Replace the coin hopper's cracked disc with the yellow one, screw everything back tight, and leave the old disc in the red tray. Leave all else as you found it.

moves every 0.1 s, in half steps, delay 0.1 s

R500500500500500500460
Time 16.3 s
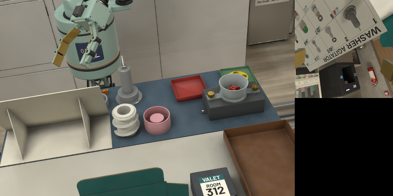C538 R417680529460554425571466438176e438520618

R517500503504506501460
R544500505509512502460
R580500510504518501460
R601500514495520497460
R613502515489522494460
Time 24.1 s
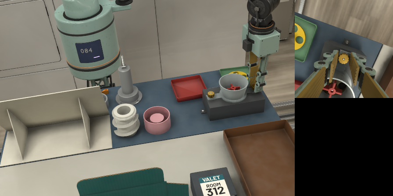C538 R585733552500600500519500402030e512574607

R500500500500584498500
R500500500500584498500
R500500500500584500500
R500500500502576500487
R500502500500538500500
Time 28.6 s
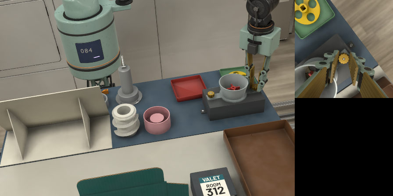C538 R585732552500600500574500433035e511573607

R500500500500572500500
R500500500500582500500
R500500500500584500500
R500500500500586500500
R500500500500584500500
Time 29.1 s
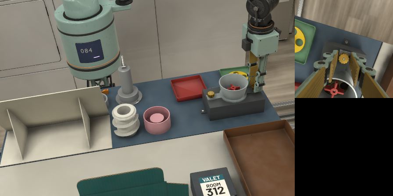C538 R585732552500600500513500401031e511573607

R500500500500584500500
R500500500502584500500
R500500500502584500500
R500500500500564500486
R500500500500522500500
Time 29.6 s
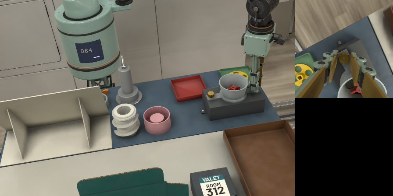C538 R585732552500600500445500417031e511574607

R500500500500476500500
R500500500500440500500
R500500500500420500500
R500500500500414500500
R500500500500414500490
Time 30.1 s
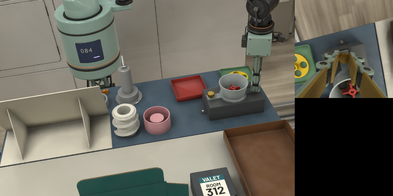C538 R585732552500600500491500400025e511574607

R500500500500416500500
R500500500500416500500
R500500500500416500500
R500500500500416500500
R500500500500418500510
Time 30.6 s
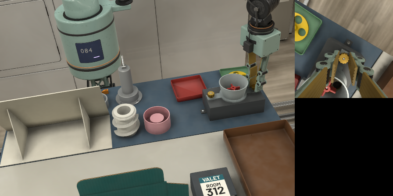C538 R585732552500600501562500422025e511574607

R500500500500452500506
R500500500500498500500
R500500500500542500500
R500500500500570500500
R500500500500582500500
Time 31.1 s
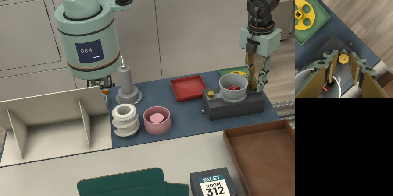C538 R585732552500600501558500419031e511574607

R500500500500584500500
R500500500500584500500
R500500500500584500500
R500500500500584500500
R500500500500584500500
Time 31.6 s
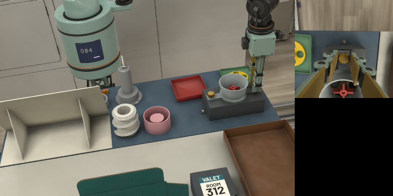C538 R585732552500600500486500401031e511574607

R500500500500584500500
R500500500500572500486
R500500500500530500500
R500500500500484500500
R500500500500446500500
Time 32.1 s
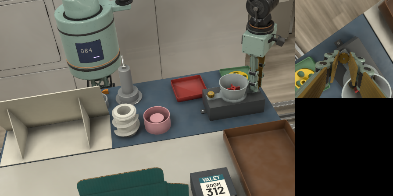C538 R585732552500600500448500415025e511573607

R500500500500424500500
R500500500500416500500
R500500500500414500500
R500500500500416500500
R500500500500416500500
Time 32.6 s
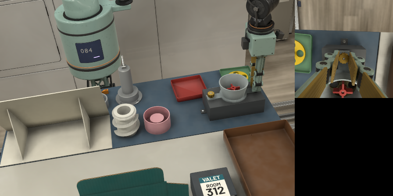C538 R585732552500600500518500402025e511574607

R500500500500416500500
R500500500500416500500
R500500500498416500510
R500500500498444500506
R500500500500488500500
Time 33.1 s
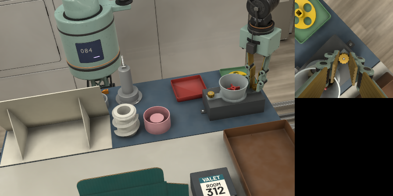C538 R585732552500600500577500436028e511574607

R500500500502534500500
R500500500500564500500
R500500500500580500500
R500500500500586500500
R500500500500586500500
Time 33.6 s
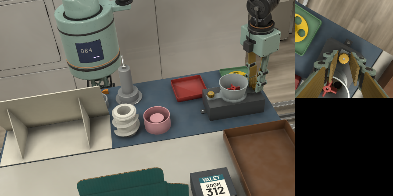C538 R585732552500600500534500406031e511574607

R500500500500584500500
R500500500500584500500
R500500500500584500500
R500500502500584500500
R500500500500576500486
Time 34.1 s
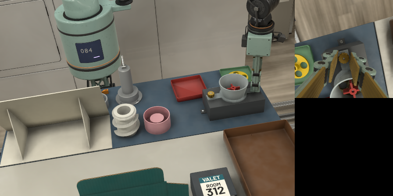C538 R585732552500600500459500409031e511574607

R500500500500538500500
R500500500500494500500
R500500500500452500500
R500500500500428500500
R500500500500416500500
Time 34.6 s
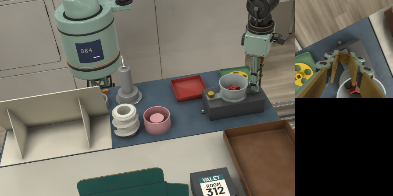C538 R585732552500600500469500405025e511574607

R502500500500414500500
R502500500500416500500
R500500500500416500500
R500500500500416500500
R500500500500416500500
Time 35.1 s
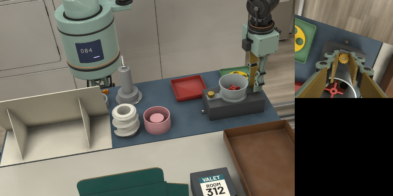C538 R585732552500600500544500410025e511574607

R502500500500416500500
R502500500500430500500
R500500500500462500500
hold
hold
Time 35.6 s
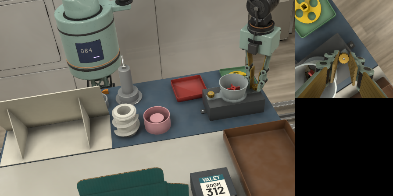C538 R585732552500600500580500440025e511574607

R502500500500512500510
R502500500500528500505
R502500500500552500500
R500500500500572500500
R500500500500582500500
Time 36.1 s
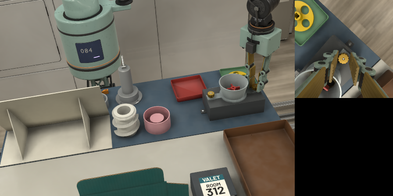C538 R585732552500600500555500417030e511574607

R500500500500584500500
R500500500500586500500
R498500500500584500500
R500500500500584500500
R500500500500584500500
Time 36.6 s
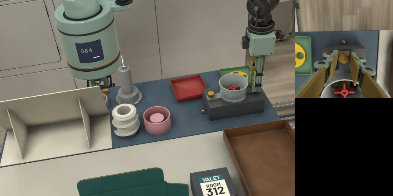C538 R585732552500600500482500402031e511574607

R500500500500584500500
R500500500500564500486
R500500500500520500500
R500500500500476500500
R500500502500440500500
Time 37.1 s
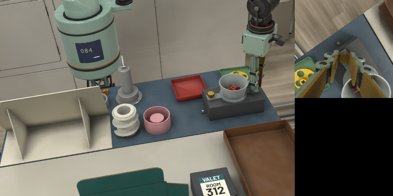C538 R585732552500600500450500414026e511574607

R500500500500422500500
R500500500500414500500
R500500500500414500500
R500500500500416500500
R500500500500416500500
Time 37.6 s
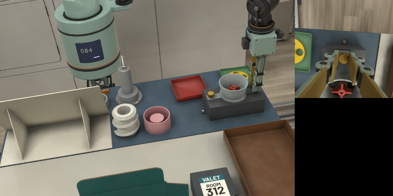C538 R585732552500600500521500402025e511573607

R500500500500416500500
R500500500500416500500
R500500500500418500510
R500500500500452500505
R500500500500498500500
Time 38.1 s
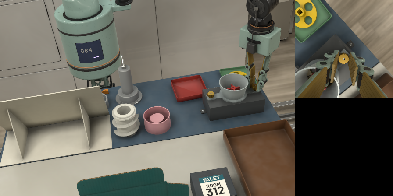C538 R585732552500600500577500437025e511573607

R500500500500542500500
R500500500500570500500
R500500500500582500500
R500500500500584500500
R500500500500584500500
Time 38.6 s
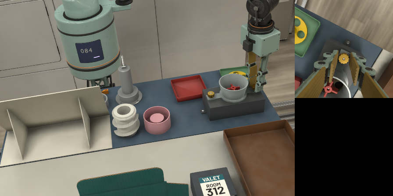C538 R585732552500600500531500405031e511573607

R500500500502584500500
R500500500502584500500
R500500500500584500500
R500500500500584500500
R500500500500572500486
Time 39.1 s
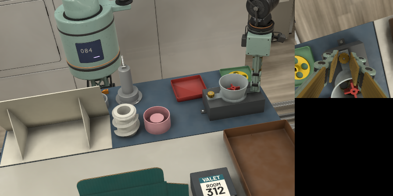C538 R585732552500600500457500410031e511573607

R500500498500530500500
R500500500500484500500
R500500500500446500500
R500500500500424500500
R500500500500416500500
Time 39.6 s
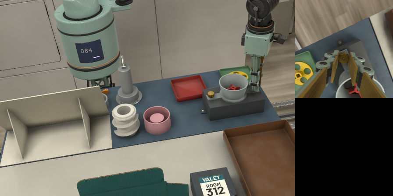C538 R585732552500600500472500404025e511573607

R500500500500414500500
R500500500500414500500
R500500500500416500500
R500500500500416500500
R500500500500416500500
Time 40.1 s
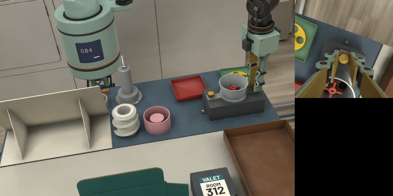C538 R585732552500600500547500412025e511574607

R500500500500416500510
R500500500500444500505
R500500500500488500500
R500500500500534500500
R500500500500566500500
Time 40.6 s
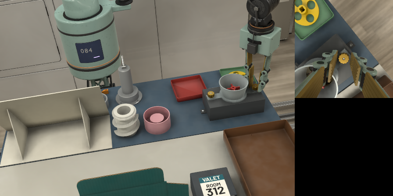C538 R585732552500600500571500429031e511574607

R500500500500580500500
R500500500500584500500
R500500500500586500500
R500500500500586500500
R500500500500584500500
